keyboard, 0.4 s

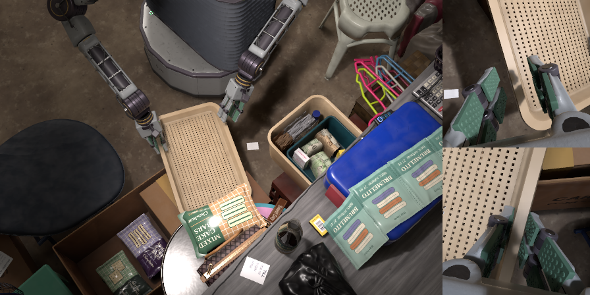R -239 1919 773, 28 91 -31, -93 18 -31, 18. L 15 1897 887, -35 79 -50, -81 -52 -26, 41. Camera 2283, -1 93 37, 100 1 0

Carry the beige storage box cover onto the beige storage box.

R> x18 L> a8 f27 s15
